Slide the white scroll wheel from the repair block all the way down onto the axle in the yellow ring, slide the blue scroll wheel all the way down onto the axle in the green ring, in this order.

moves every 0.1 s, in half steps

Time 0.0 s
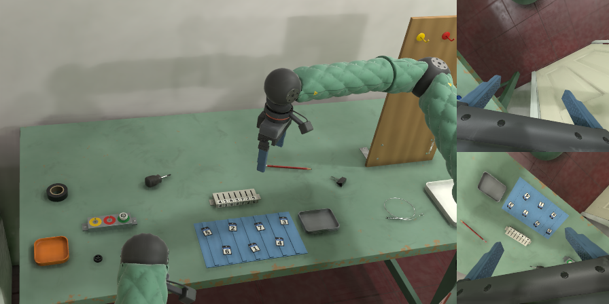C540 R553748545500600500456500410110e665711600 L485766423500600500456500410110e500726299

R502498499500500500460 L502498499
R495500498500502500460
R481508498500502500460
R463518499500504500460
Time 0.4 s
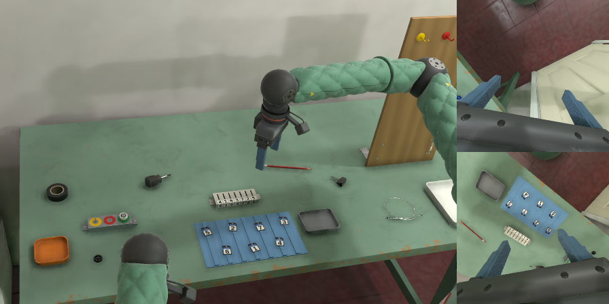C540 R551749545500600500455500411085e663712600 L485765423500600500456500410110e500726299

R446526501500506500460
R431532502500504500474
R419540504501504502500e418506486
R413542502501506502500
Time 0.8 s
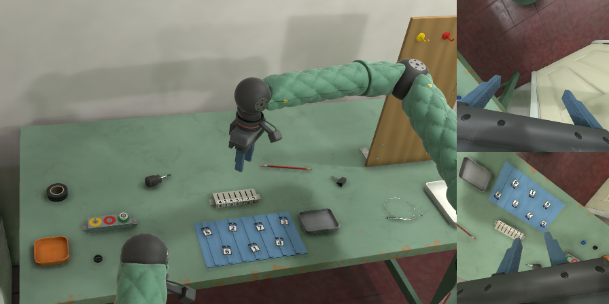C540 R534758546500600500451500413040e651713599 L485766423500600500456500410110e500726299

R409544502501506502500
R410544504501506502500
R411544503501506502500
R411546503501506502500
